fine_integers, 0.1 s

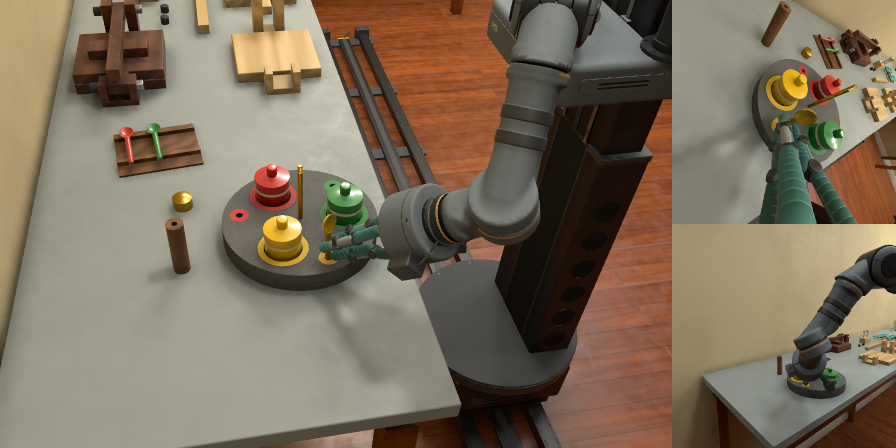R 524 356 946, 55 -52 -65, 39 -53 75, 12. Base. Camera 677 1046 1647, -16 -72 -68, -98 19 3
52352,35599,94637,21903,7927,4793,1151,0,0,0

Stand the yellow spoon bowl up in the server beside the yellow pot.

52302,35606,94678,21636,7871,4851,830,2,24,-1
